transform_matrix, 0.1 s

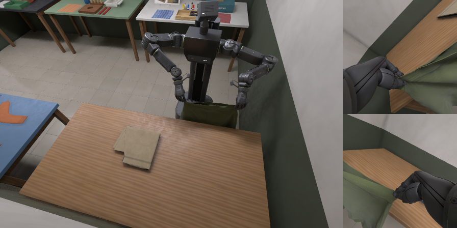R 561 -4 192, 7 33 -94, 97 21 14, 0, tips 12 39 103, 20 37 104, 4 44 107, -11 38 102, -23 40 92. L 528 353 192, 14 1 -99, -99 -9 -14, 0, tips 13 -33 106, 20 -42 106, 2 -40 106, -11 -38 102, -23 -40 92. Base. Camera 1257 163 1045, -53 -21 -82, -31 95 -4
right matrix: -0.239 0.969 0.066 0.561 0.921 0.205 0.330 -0.004 0.306 0.140 -0.942 0.192; gripper: 0.000; thumb: 0.012 0.039 0.103; index: 0.020 0.037 0.104; middle: 0.004 0.044 0.107; ring: -0.011 0.038 0.102; little: -0.023 0.040 0.092
left matrix: 0.089 -0.986 0.138 0.528 -0.996 -0.088 0.010 0.353 0.002 -0.139 -0.990 0.192; gripper: 0.000; thumb: 0.013 -0.033 0.106; index: 0.020 -0.042 0.106; middle: 0.002 -0.040 0.106; ring: -0.011 -0.038 0.102; little: -0.023 -0.040 0.092
base: 0.000 0.000 0.000

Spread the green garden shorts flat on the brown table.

right matrix: -0.240 0.969 0.067 0.574 0.921 0.205 0.330 -0.003 0.306 0.141 -0.942 0.165; thumb: 0.015 0.057 0.095; index: 0.016 0.029 0.100; middle: 0.004 0.034 0.102
left matrix: 0.089 -0.986 0.139 0.541 -0.996 -0.088 0.010 0.354 0.002 -0.139 -0.990 0.165; thumb: 0.016 -0.059 0.094; index: 0.016 -0.028 0.100; middle: 0.004 -0.033 0.102
